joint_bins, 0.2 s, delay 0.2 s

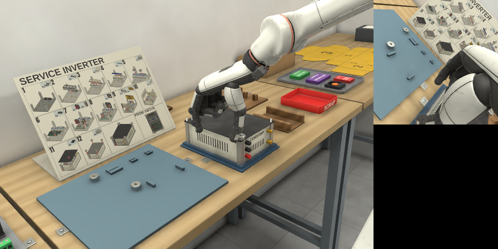R joints -4 -11 130 14 24 -32, 557 80 104, 10 2 -100, 97 24 10, 50, tips 26 16 177, 21 113 178, 9 62 105, -14 57 94, -30 56 84. Torso joints 424. Base. Camera 59 753 512, 60 -68 -42, -77 -64 -7

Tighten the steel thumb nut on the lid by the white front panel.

138 123 133 142 132 106 87 127 128 127 128 128 128 128 128 128 128 128 128 128 128 128 128 128 128 128
